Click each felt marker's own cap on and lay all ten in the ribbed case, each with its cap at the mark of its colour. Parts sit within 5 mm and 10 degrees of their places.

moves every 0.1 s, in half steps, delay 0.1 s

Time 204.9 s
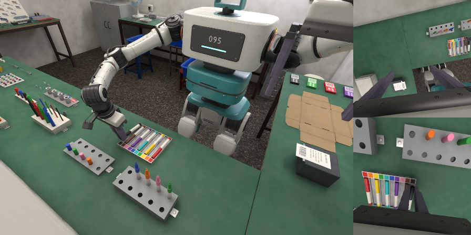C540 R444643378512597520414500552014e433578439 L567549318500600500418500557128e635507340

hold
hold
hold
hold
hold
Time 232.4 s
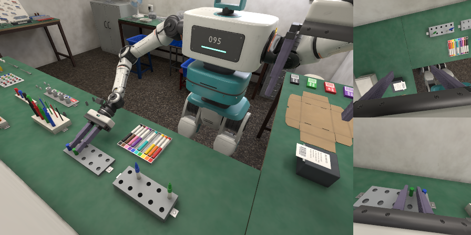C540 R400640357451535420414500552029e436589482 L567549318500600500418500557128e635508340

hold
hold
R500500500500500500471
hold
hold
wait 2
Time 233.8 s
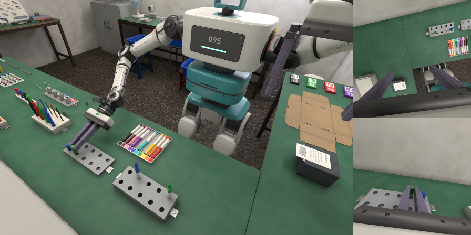C540 R400635357451535420415500552014e435587482 L567549318500600500418500557128e635508340

R582452460
R591462455
R594466456
R594466456
R593466454
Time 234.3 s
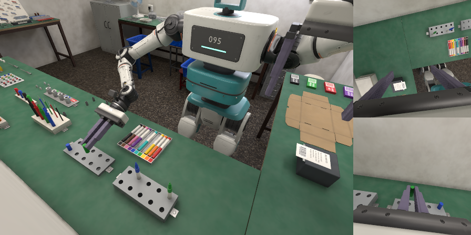C540 R422622346451535420415500552014e435590472 L567549319500600500418500557128e635508340

R594468456
R594466456
R594466456
R593466454
R593466454
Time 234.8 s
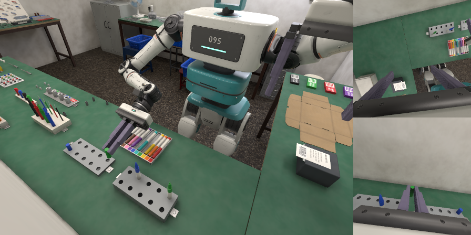C540 R448613334451535420415500552014e442599452 L567549319500600500418500557128e635508340

R594470456
R596474455
R597484453
R597492453
R597504456
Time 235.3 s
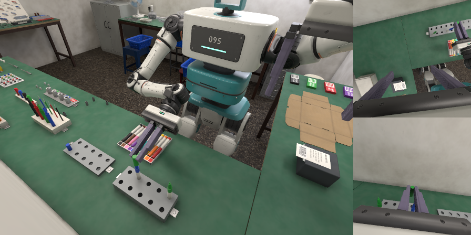C540 R475606322451535420415500552014e458603428 L567549319500600500418500557128e635508340

R592512457
R576512464
R555508474
R531504488
hold
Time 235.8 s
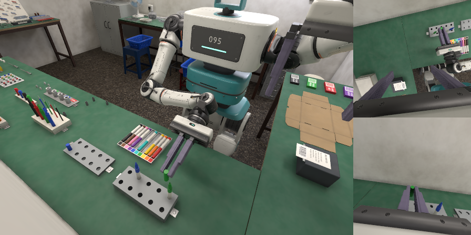C540 R497608311451535420415500552014e476603414 L567549318500600500418500557128e635508340

R500500500
hold
R500502500
R500516500
R500530500
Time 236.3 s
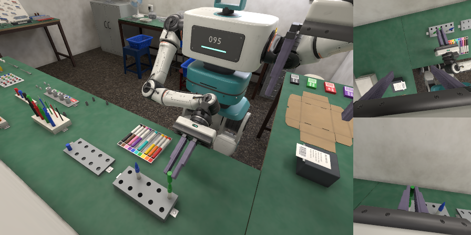C540 R498608311451535420414500552014e477603414 L567549318500600500418500557128e635508340

R500536500
R500538500
R501540502502500499500
R500538503503500498500
R498538504506500495500
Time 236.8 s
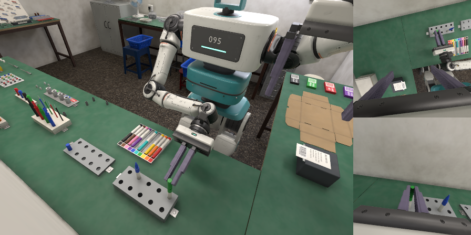C540 R498618311451535420415500552014e478606417 L567549318500600500418500557128e635508340

R498548507511500495500
R499548506
R498548504514500495500
R496548505
hold
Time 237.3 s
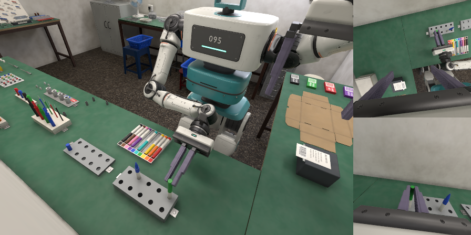C540 R498619311452534419414501552014e478606417 L568549319500600500418500557128e635508340

R498542504
R498520501508500497500
R497488500503500500500
R497448500
R497410502503500498500
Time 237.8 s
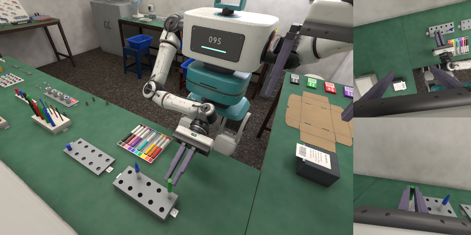C540 R498617311452535419414500551014e477606417 L567550318500600500417500556128e635508340

R490414517512502493500
R481438529523502488500
R477466537528500484500
R475486541529500482500
R474498542531502482500
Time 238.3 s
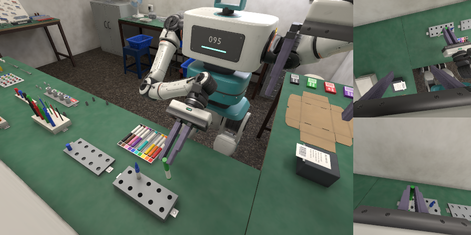C540 R494600318457553427414500551014e475600412 L567549318500600500418500557128e635508340

R475502541531502482500
R476504542531500482500
R476506542531500482500e487482492
R478510541531500482500e444450491
R475514541531500482500e418430496
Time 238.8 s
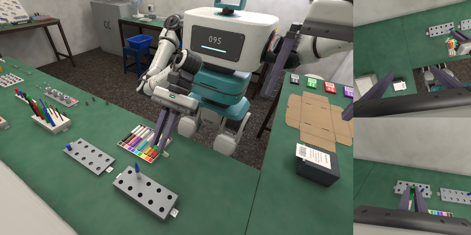C540 R488601329469579447414500551014e472596410 L567549319500600500418500557128e635508340

R470518544531502482500e425438506
R471522546532502479500e442454513
R474526546532500479500e456470518
R474534546530500480500e463480520
R474544546531500482500e463484524
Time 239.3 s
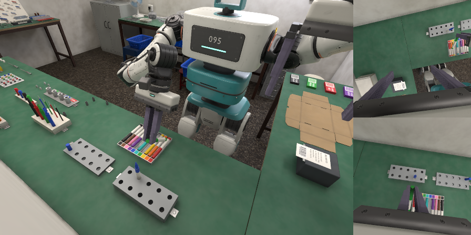C540 R480606342484595473414500552014e454582412 L567549319500600500418500557128e635508340

R473554547531500482500e463482527
R471566548531500482500e459482535
R472578550530500480500e460482534
R474582549529500482500e467482529
R474576546527500483500e475482523
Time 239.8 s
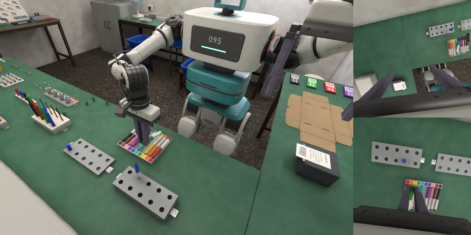C540 R472624355501600502414500552014e444577419 L567550318500600500417500556128e635508340

R478564538522500486500e483484515
R483546527516500491500
R491524514509500496500
R498508504
hold
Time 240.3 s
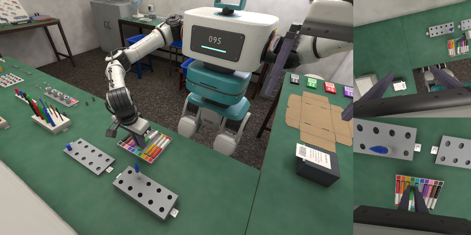C540 R468637363511598518414500552014e440575423 L567549318500600500418500557128e635508340

hold
R501520502502500499500
R502538503503500498500
R503536508503500498500
R504522509502500499510
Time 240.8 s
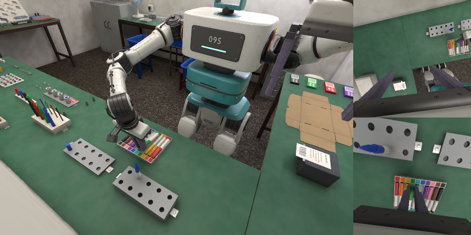C540 R468642363512597520414500552014e441577422 L567549318500600500418500557128e635508340

R505510506502500499507
hold
hold
hold
hold
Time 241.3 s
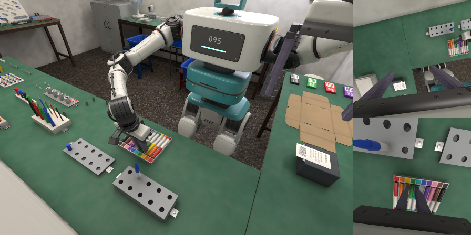C540 R469644364512597521414500552021e442578423 L567549318500600500418500557128e635508340

hold
hold
R498478501491500504500
R496458501481500511508
R480454500475500516500
R464462499471500518500
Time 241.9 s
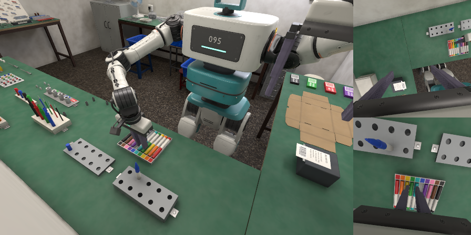C540 R468638364507599511414500551021e439577426 L567549319500600500418500557128e635508340

R446478500469500518500
R431494501469500518500
R422502502469500518500
R422502502467500519500
R424502501468500521500
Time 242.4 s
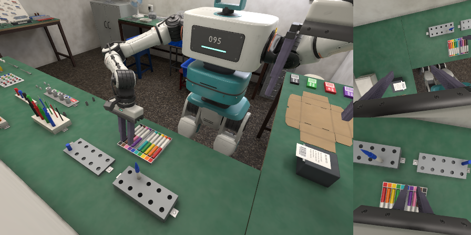C540 R451634364489597481414500552029e430574444 L567549318500600500418500557128e635508340

R424502501470500520500
R422502502469500518500
R422502502467500519500
R422500502467500519500
R424500501467500519500
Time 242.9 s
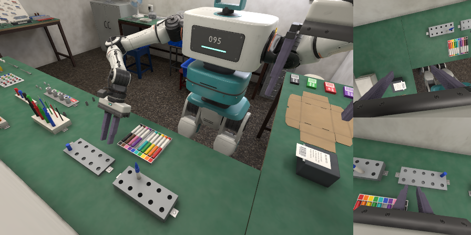C540 R429635365472583453414500552029e427573466 L567549319500600500418500557128e635508340

R424500501468502521500
R422500502468502521500
R422500502467500519500
R422500502467500519500
R424500501468500521500
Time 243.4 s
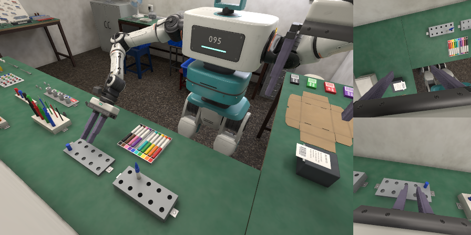C540 R408635365458559431415500552029e429573482 L567549319500600500418500557128e635508340

R430498502468500521500
R444500501475500516500
R458500501481500511500
R476498501
hold
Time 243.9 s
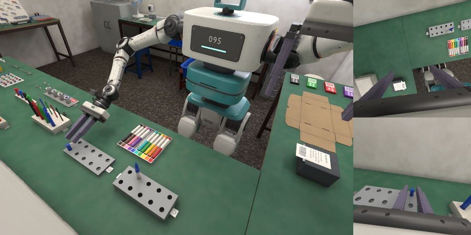C540 R392635366452536420414500552029e433580488 L567549318500600500418500557128e635508340

R499498498498500501500
R502500499
hold
hold
hold
R496512491
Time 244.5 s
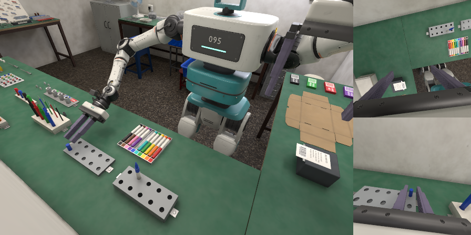C540 R392635366452534420414500552029e434581488 L567549319500600500418500557128e635508340

R490526483
R488530484
R493526490
R498516497
hold
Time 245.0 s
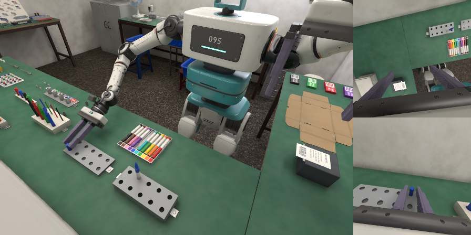C540 R390641363452534419414501552029e435586484 L567549318500600500418500557128e635508340

hold
R500500500501500502471
R500500500
R500500500500500500500
hold
hold
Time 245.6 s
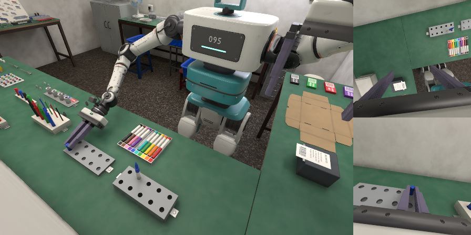C540 R390642363451534420414500552014e436587484 L567549318500600500418500557128e635508340

hold
hold
hold
R500474500
R505446496
R526436488
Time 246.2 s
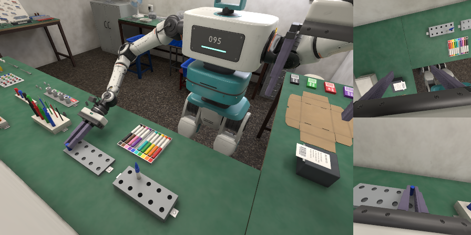C540 R390639363451534420414500552014e435585484 L567549318500600500418500557128e635508340

R552438477
R571450468
R583460464
R586466462
R586466462
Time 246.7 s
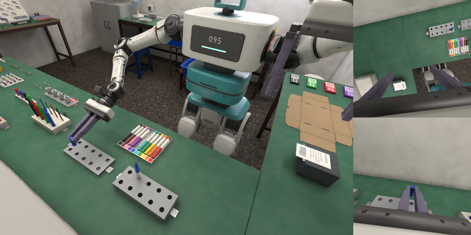C540 R405624356451535420415500552014e432580482 L567549318500600500418500557128e635508340

R588466461
R588468461
R585466460
R586466462
R586466462e515526429
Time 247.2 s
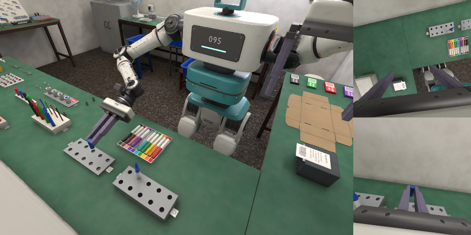C540 R429615346451534420414500552014e433588469 L567549318500600500418500557128e635508340

R586470462e520526423
R588476461e531528420
R590482461
R589492462
R584500463
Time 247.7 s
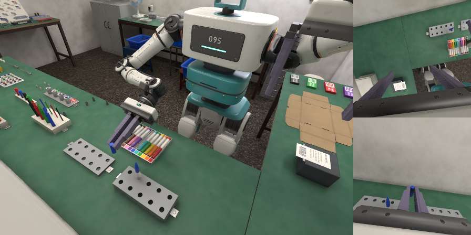C540 R453608335451535420414500552014e441595448 L567549319500600500418500557128e635507340

R569500469
R551502478
R526502488
hold
hold
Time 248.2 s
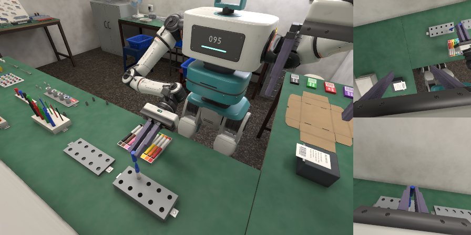C540 R470608328451534420415500552014e451600434 L567549318500600500418500557128e635507340

hold
R500516500
R503532500
R501538502
R501538502
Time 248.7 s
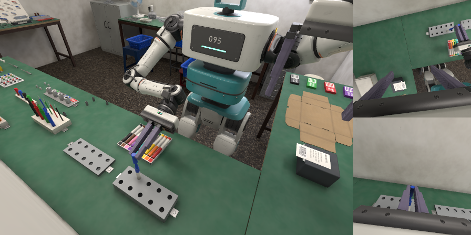C540 R470611328451534420414500552014e451601435 L567549318500600500418500557128e635507340

R501538502502500499500
R498538501503500498500
R500538503506500495500
R500546507511500495500
R499548506512500493500
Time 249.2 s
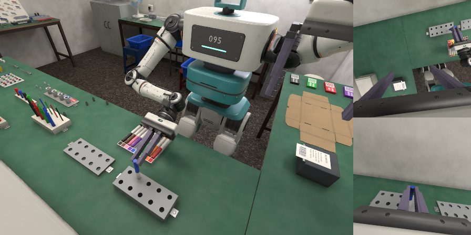C540 R470618328452534419414501552014e452603438 L568549319500600500418500557128e635507340

hold
hold
hold
R500516503508500497500
R501486502503500500500
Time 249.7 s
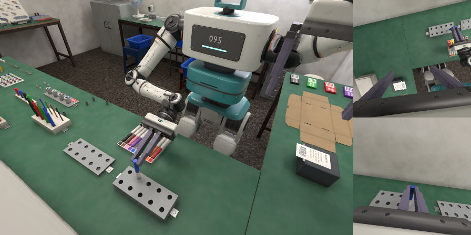C540 R470619328452534419414501552014e452603438 L568549319500600500418500557128e635507340

R499442498
R500400500
R500400507508500497500
R497416512516502491500
R493446518524502485500
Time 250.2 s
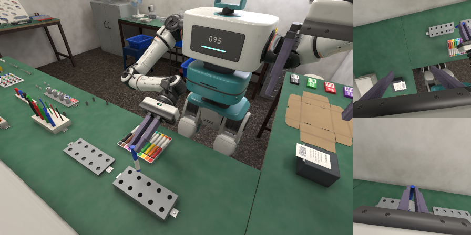C540 R470600329453539421414500551014e450598432 L567549319500600500418500557128e635507340

R492478523530500483500
R493498525531500482500
R493508525530500480500
R495516526530500480500
R493518528531500482500
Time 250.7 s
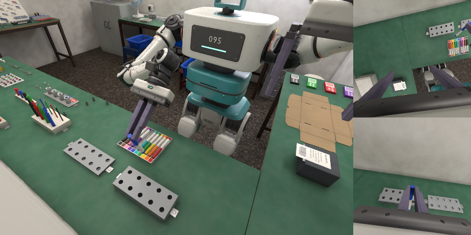C540 R468596336462566436414500552014e449591425 L567549318500600500418500557128e635507340

R493524528533500481500
R494528529533500481500e484472492
R491532532531500482500e471460501
R490536534531500482500e469460508
R490542537532500479500e469464512
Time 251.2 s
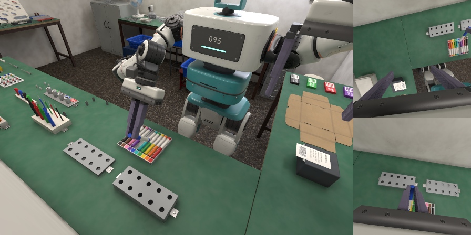C540 R466604344475588460414500551014e446584423 L567549318500600500418500557128e635508340

R491548539532500479500e472468516
R490554540530500480500e476474518
R489560543531500482500e477474517
R489566545533500481500e480478517
R489568545532500479500e485486516
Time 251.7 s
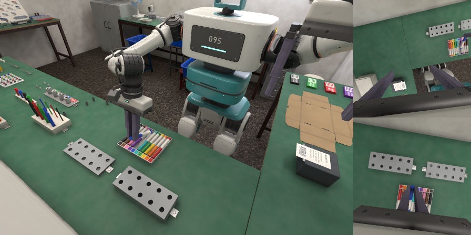C540 R463619355493599489414500551014e438576427 L567549319500600500418500557128e635508340

R489568545530500480500e491496512
R489566545530500483500e496498505
R490554537525500487500e500500503
R492538526517500490500
R498520514
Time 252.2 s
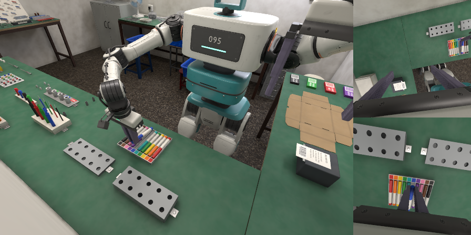C540 R460636366509598515414500551014e436574429 L567549318500600500418500557128e635508340

R501506504502500499500
hold
hold
R501520502502500499500
R501538504506500498500
R504536509
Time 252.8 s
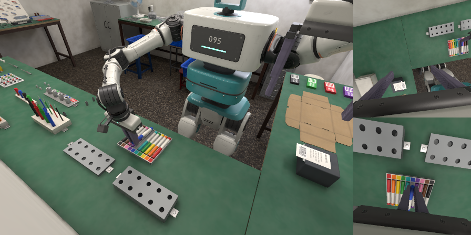C540 R460639368511598518414500551014e437576429 L567549319500600500418500557128e635508340

R506520508502500499510
R505510506502500499507
R501504502500500500500
hold
hold
